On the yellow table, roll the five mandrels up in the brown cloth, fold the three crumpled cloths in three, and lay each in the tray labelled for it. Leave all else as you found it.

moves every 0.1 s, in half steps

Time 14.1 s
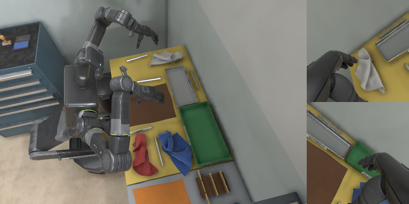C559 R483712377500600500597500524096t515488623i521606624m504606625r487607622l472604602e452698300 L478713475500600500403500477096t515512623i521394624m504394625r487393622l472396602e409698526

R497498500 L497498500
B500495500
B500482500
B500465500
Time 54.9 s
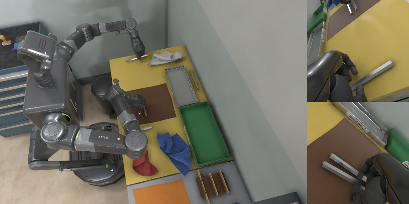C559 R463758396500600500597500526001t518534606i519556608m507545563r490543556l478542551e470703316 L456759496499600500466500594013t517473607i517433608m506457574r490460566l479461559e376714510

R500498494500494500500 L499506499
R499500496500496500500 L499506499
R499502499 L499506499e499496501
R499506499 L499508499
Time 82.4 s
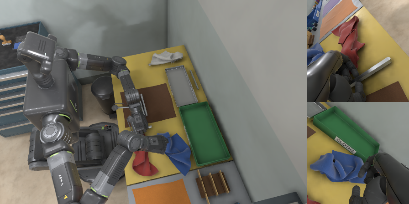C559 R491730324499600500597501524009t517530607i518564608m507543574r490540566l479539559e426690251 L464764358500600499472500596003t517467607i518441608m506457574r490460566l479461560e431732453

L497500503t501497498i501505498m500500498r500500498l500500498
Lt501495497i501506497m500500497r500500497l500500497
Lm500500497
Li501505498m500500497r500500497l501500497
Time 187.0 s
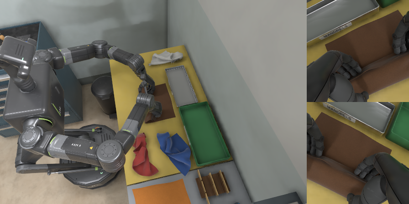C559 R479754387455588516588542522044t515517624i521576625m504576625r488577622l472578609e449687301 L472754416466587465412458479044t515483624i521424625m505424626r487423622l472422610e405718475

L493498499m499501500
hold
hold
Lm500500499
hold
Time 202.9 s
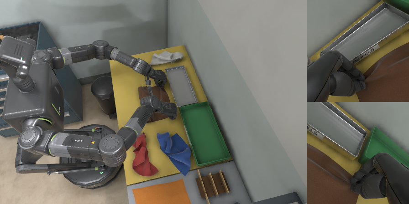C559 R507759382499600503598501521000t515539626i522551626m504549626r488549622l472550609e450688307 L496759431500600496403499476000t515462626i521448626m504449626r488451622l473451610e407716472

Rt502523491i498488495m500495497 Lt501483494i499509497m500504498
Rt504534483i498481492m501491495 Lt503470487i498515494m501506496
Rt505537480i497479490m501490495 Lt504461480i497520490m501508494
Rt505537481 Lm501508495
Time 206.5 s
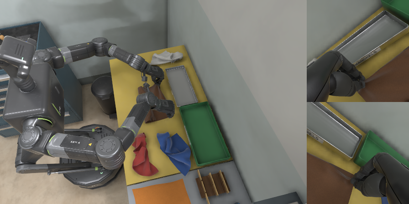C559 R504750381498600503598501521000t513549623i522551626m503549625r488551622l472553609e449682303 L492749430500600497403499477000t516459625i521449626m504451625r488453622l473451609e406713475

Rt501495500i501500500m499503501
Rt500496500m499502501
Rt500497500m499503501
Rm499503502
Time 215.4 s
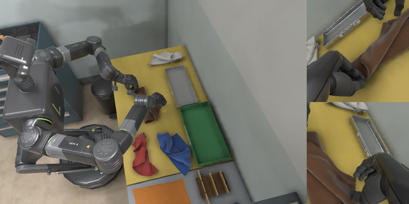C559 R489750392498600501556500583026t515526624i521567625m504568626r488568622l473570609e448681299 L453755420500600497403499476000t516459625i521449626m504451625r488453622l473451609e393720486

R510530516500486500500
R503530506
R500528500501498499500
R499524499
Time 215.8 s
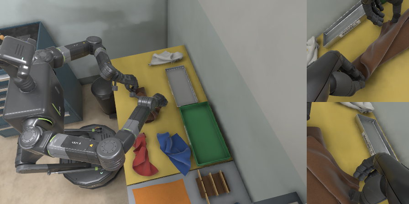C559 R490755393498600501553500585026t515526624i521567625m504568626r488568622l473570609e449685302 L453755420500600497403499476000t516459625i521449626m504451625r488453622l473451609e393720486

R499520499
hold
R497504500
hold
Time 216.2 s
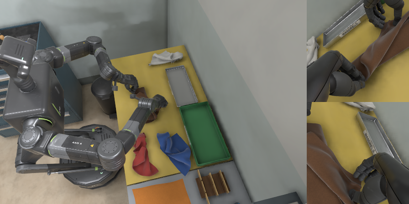C559 R490758393499600501552500585026t515526624i521567625m504568626r488568622l473570609e450687302 L453755421500600497403499476000t516459625i521449626m504451625r488453622l473451609e393720486

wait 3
R499500499
R499502499
R499504499
R497506500
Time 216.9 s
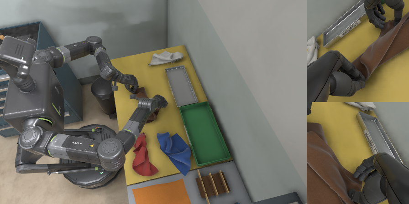C559 R490759393499600501552500585026t515526624i521567625m504567625r488568622l473570609e450687302 L453755421500600497403499476000t516459625i521449626m504451625r488453622l473451609e393720486

hold
R499506499
hold
Ri500501500
hold
hold
hold
Rt501501500
hold
Ri501501501m499501501
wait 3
R496508499i500501500
hold
hold
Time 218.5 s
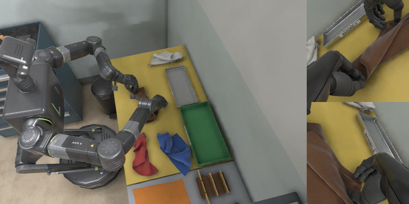C559 R490759393499600501553499585025t515526624i521567626m504567625r488568622l473570609e450687303 L453755420500600497403499476000t516459625i521449626m504451625r488453622l473451609e393720486

hold
Rm501502500
hold
Rt500500501i500502500
Rm500502501
hold
Rm500501501
Rt500499500i500499500
hold
Rm500500501
R497508497
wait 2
Rt500500499
Rm499501500
hold
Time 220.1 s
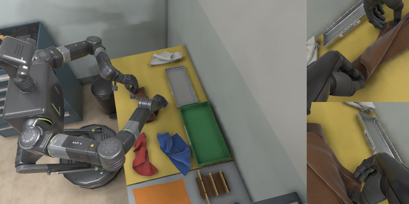C559 R490759393499600501552499585026t515526624i521567625m504567626r488568622l473570609e450687303 L453755421500600497403499476000t516459625i521449626m504451625r488453622l473451609e393720486

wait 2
Rt500499500
Rt500503500i500498500m500499500r500494500l500494500
Rt501508499i500495499m501498500
hold
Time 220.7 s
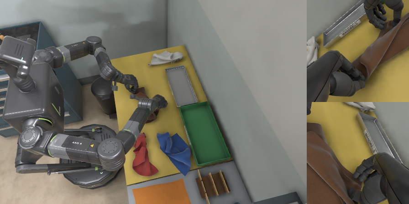C559 R490759393499600502552499585023t515528624i521566625m504567625r488564622l472566610e450687303 L453755421500600497403499476000t516459625i521449626m504451625r488453622l473451609e393720486

Rm500498500l500498500
Rt500501500r500498500l500498500
Rt499498500
Rt500503499i500498500m500498500r500498500l500498500
Rt500508498i500495499m500497500
R497506497t501509498
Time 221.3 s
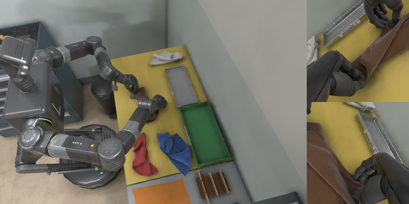C559 R490759393499600501552499585014t516534623i521562624m504563624r488560622l472562609e450687303 L453755421500600497403499476000t516459625i521449626m504451625r488453622l473451609e393720486

Ri500496499m500498500r500499500l500499500
R497506497t500504499i500497500m500498500r500498500l500498500
Rt500503499
Ri500497500m500498501r500498500l500498500
Rt500503499r500498500
R497508497m500498500l500498500
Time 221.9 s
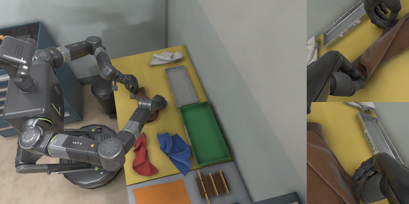C559 R490759393499600502552499585000t516542621i521556624m504558624r488557622l472559609e450687303 L453755421500600497403499476000t516459625i521449626m504451625r488453622l473451609e393720486

Rt500504499i499497499r500498500
Rm500499500l500498500
R496506496i500497499
Ri500496499m500499500r500499500
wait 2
Rt500504499
Rl500499500
Rt501505499r500499500
Ri500495499m500499500
hold
R497508497m500498500
Rt500506498i499494498r500499500l500499500
hold
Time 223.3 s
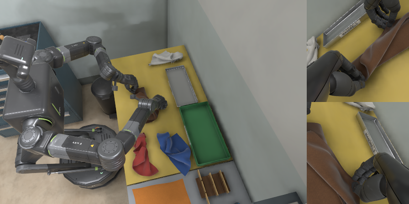C559 R490759393499600502553499585000t516542622i521556624m504556624r488553622l472555609e450688303 L453755421500600497403499476000t516459625i521449626m504450625r488453622l473451609e393720486

Rm500498500r500499500
R499498499500500500500
R497496497497502500500
R496494496497504500500t501507498r500499500l501499500
R493486496496506499500
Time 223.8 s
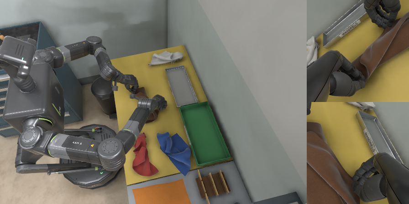C559 R490759393499600500554500584000t516543622i520556625m504555624r488552622l472554609e450687303 L453755421500600497403499476000t516459625i521449626m504450625r488453622l473451609e393720486

R492474494497510497500i500493498
R492466494499512499500
R492468491499514499500m500498500r500499500l500499500
R492472489500516500500t501507497
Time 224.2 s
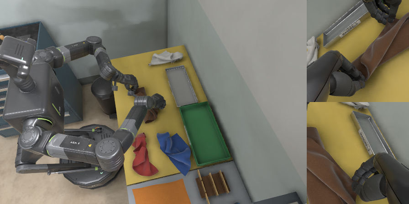C559 R488753392500600499560501580000t516543622i521556625m504554624r488552622l473553609e449683301 L453755420500600497403499476000t516459625i521449626m504450625r488453622l473451609e393720486

R490472487500518500500t501508497
R489472483500522500500i500492498
R487474482500522500500
R489480483500520500500r500499500l500499500
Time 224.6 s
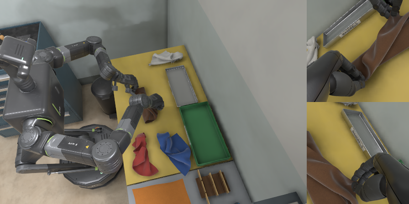C559 R487749389500600499570501572000t516542622i521555625m504554625r488551622l473553609e448679299 L453755420500600497403499476000t516459625i521449626m504450625r488453622l473451609e393720486

R490484487500514500500t501509497m501498499
R494490491500508500500i499492497
hold
Rr500499500
hold
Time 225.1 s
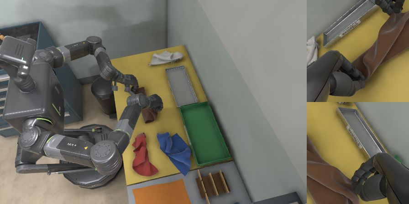C559 R486748387500600500574500567000t516543623i521555625m505554625r488550622l473552609e447678297 L453755421500600497403499476000t516459625i521449626m504450625r488453622l473451609e393720486

hold
hold
hold
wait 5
R494494497500506500500
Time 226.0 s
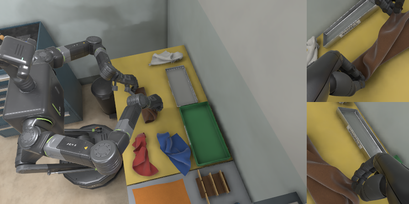C559 R486748387500600499574501567000t516543623i521555625m505554625r488549622l473552609e447678297 L453755420500600497403499476000t516459625i521449626m504451625r488453622l473451609e393720486

R490488493500510500500
R485484487499514499500
R482482481499518499500
R478480477500522500500
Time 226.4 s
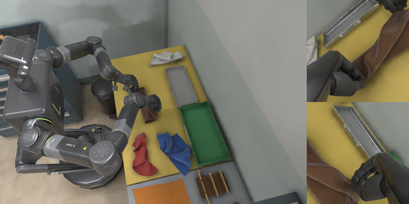C559 R484746386500600499579501562000t516543623i521555625m505554625r488549622l473552609e447676296 L453755420500600497403499476000t516459625i521449626m504450625r488453622l473451609e393720486

R473482476500524500500e493484487
R471488476500526500500e493484487
R468492476500526500500e494490489
R468500476501524501500e496496490
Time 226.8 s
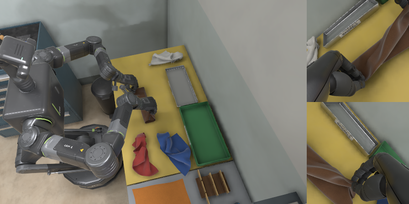C559 R478743381500600500589500546000t516543623i521555625m505554625r488549622l473552609e445674293 L453755420500600497403499476000t516459625i521449626m504451625r488453622l473451609e393720486

R466506474504522501500
R466510477504520501500
R466512477504520501500
R466516480501518501500
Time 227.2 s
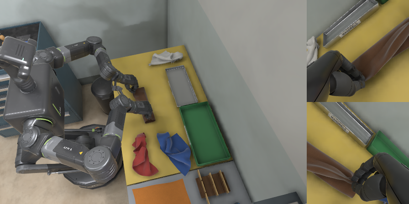C559 R472745376499600503594500533000t516543623i521555625m505554625r488549622l473552609e445675290 L453755420500600497403499476000t516459625i521449626m504451625r488453622l473451609e393720486

R468520481500518500500
R469522486500514500500
R472528488500512500500
R480528491500508500500
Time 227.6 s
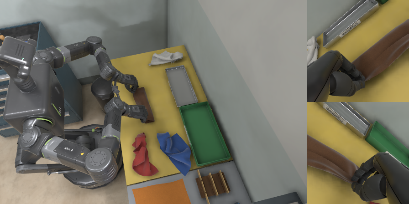C559 R467749373500600503597500523000t516543623i521555625m505554625r488549622l473552609e445677290 L453755420500600497403499476000t516459625i521449626m504451625r488453622l473451609e393720486

R487526493
R493520496
R497516497
R497510500
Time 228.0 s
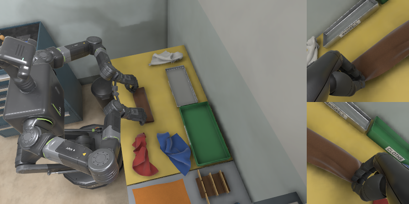C559 R465754372500600503598500522000t516543623i521555625m505554625r488549622l473552609e445680290 L453755420500600497403499476000t516459625i521449626m504451625r488453622l473451609e393720486

R497504500
hold
hold
hold
hold
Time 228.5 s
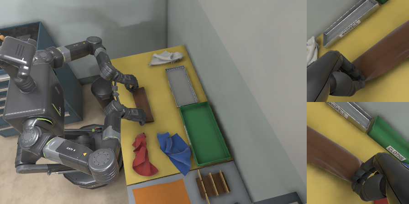C559 R465755372499600503598500522000t516543623i521555625m505554625r488549622l473552609e446681290 L453755420500600497403499476000t516459625i521449626m504451625r488453622l473451609e393720486

hold
hold
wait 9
L497498500
R494500497 L493500499
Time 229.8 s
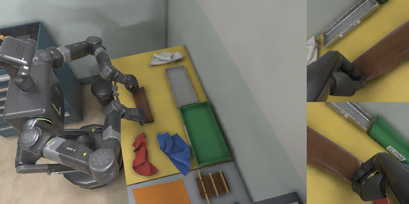C559 R465755372499600503598500522000t516543623i521555625m505554625r488549622l473552609e446681290 L453755420500600497403499476000t516459625i521449626m504451625r488453622l473451609e393720486

R490502496 L489502497
R484504496501500501500 L484504496500500497500
R484506496 L483506497
R483508497 L483508497
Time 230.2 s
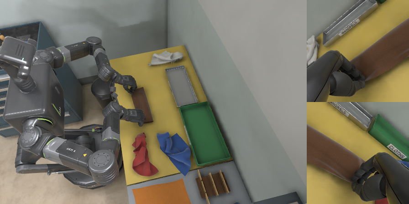C559 R463756372499600504598500522000t516543623i521555625m505554625r488549622l473552609e445681290 L451756420502600497403501476000t516459625i521449626m504451625r488453622l473451609e392721486

R484510496 L486510497
R486510497 L487510496
R492508497 L492508497
R493504499 L493504499
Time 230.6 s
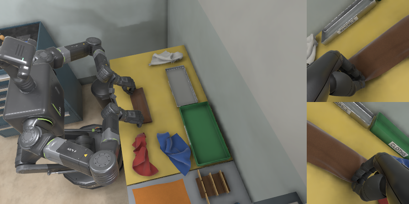C559 R461758371499600504598500522000t516543623i521555625m505554625r488549622l473552609e446683289 L449758419501600497403501476000t516459625i521449626m504451625r488453622l473451609e391723486

hold
R497500500
hold
hold
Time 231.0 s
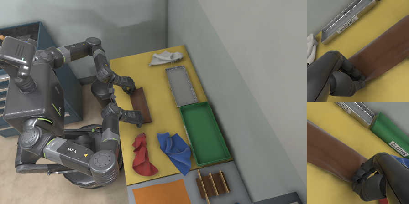C559 R461758371499600504598500522000t516543623i521555625m505554625r488549622l473552609e446683290 L449758419501600497403501476000t516459625i521449626m504451625r488453622l473451609e391723487

hold
R496496499t500504498i499496498m500501500r499504500l499503500 L497498500t502473487i499511495m500503497r499496500l499496500
Rt500494500i500504499m499507500r500507500l500505500 L496498499t500494496i499499499m500493500r499488501l499491500
R493496499t499487502i500509500m499511501r500518501l500514500 L493498499t499511499i499488499m500489500r500484500l498483501
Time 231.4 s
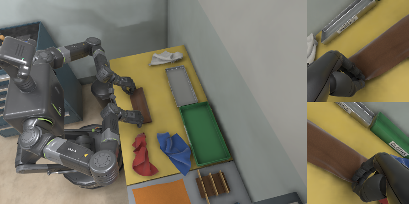C559 R460758371499600504598500522001t516541622i521557625m504557624r487554622l472556609e446683289 L448758419501600497403501476000t516458624i521446626m504447625r487446622l472445609e391723487

Rt499485502i500510500m500511501r500514500l500510500 Lt499515500i499490499m500487500r500488500l500485500
R493498499r500508499 L493496499t500517501i500487499m500488501r501492499
Rt500495500r500502499l500505500 Lt500508501i500493500m500494501r500495500l501496499
R496498499r500501500 L496496499t500502500i500498500
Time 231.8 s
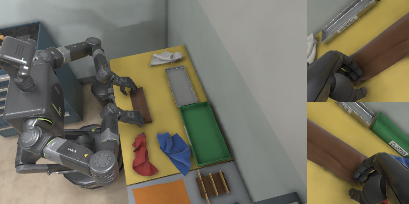C559 R459758371499600504598500522023t515528624i521566625m504566626r487565621l472566609e446683289 L447758419501600497403501476025t515474624i521433625m504434626r487435622l472432609e391723487

Lt500499500
hold
L497498500t500499500
hold
R497498500
R497494500 L499494499
R497488500 L499488499499502501500
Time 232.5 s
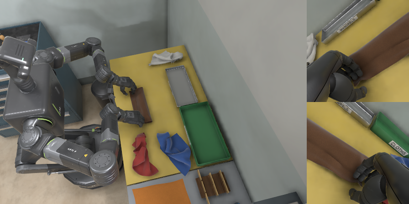C559 R459758371499600504598500522024t515528624i521566625m504566626r487566622l472568609e446683289 L447758419501600497403501476023t515472624i521434625m504434626r487434622l472432609e390723487

R497480500501498501500 L499480499
R496474501501498504500 L497474500497500503500
R496472501503498506500 L497474497493500504500
R496474504504498507500 L499476496491500506500
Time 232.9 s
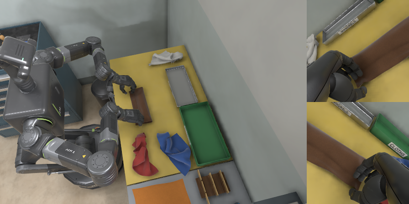C559 R459754371497600505597502523024t515528624i521566625m504566626r487566622l472568609e445681288 L447754419500600494403498477023t515472624i521434625m504434626r487434622l472432609e391721487

R499480507506498509500e494486491 L503480494490500507500
R500486511506500511500e497488497 L504486493489500508500
R500488517508500514500 L507488487487498510500
R498490521510502518500 L509490483484498513500
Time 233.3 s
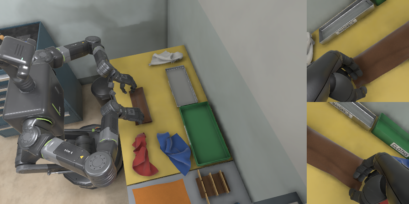C559 R459751373491599508597507523024t515528624i521566625m504566626r487566622l472568609e444679287 L448751417495599488403492477023t515472624i521434625m504434626r487434622l472432609e392720487

R498492524510502521500 L511490480483498514500
R501494527510502521500 L513492479480498514500
R500494528510502518500 L511496480483498511500
R500496523508502517500 L510498482484498510500
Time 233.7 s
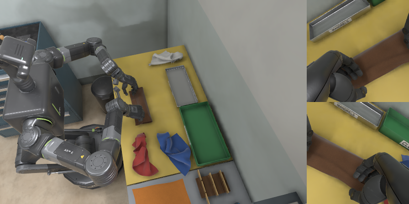C559 R458750378478596514595519523024t515528624i521566625m504566626r487566622l472568609e445679288 L450750413486596477405481477023t515472624i521434625m504434626r487434622l472432609e394721485

R498496516506502511500 L506498489490498507500
L501498493
hold
hold
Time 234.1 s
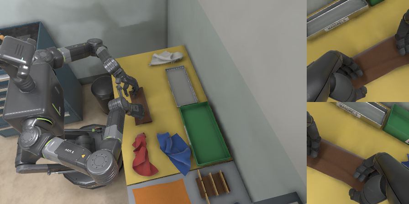C559 R458750381472594518594524523024t515528624i521566625m504566626r487566622l472568609e445680289 L451750411483594471406476477023t515472624i521434625m504434626r487434622l472432609e395722483

hold
hold
R497506500501500493500 L497504500501500493500
R494514500504500487500 L496512499503500486500e489504508
R493522501506500483500 L494520497504500482500
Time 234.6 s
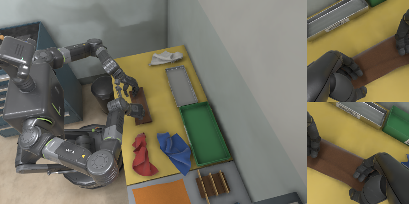C559 R458751381475595519595520523024t515528624i521566625m504566626r487566622l472568609e445681289 L451751411486595472405479477023t515472624i521434625m504434626r487434622l472432609e394722484

R493522501506500483500 L494520497504500482500
R494522500503500486500 L496520499503500486500
R496518499 L496516499
R497512500 L499512499
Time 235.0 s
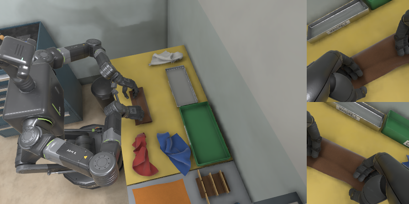C559 R458756381484596521597511523024t515528624i521566625m504566626r487566622l472568609e445685289 L451755411495596474403489477023t515472624i521434625m504434626r487434622l472432609e391725485

R497502500501500499500 L499504499
hold
R497498500
hold
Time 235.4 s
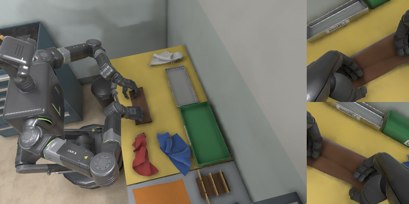C559 R458756381484596521597510523024t515528624i521566625m504566626r487566622l472568609e445685288 L451756411495596474403489477023t515472624i521434625m504434626r487434622l472432609e391725485

hold
R499500499 L500500500501500499500
R499502499 L500502500
R499504499 L500506500
R500506500 L500506500
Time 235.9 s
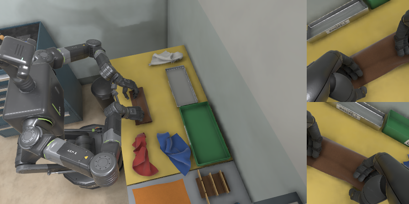C559 R458757381484596521597511523024t515528624i521566625m504566626r487566622l472568609e445686288 L451756411496597474403490477023t515472624i521434625m504435626r487434622l472432609e391725485

R499498499m499500500 L497498500m500499500
Rm499500500 L497496500
hold
R499498501
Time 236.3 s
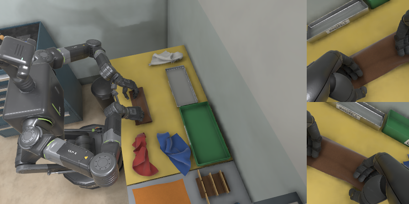C559 R458757381484596521597510523023t515527624i521566625m504566625r487566622l472568609e445686288 L451757411496597474403490477022t515472624i521434625m504435625r487434622l472432609e391725485

Lm499499500
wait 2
Lm500499500
Rm501501500 L497500500
R494500500 L493500499
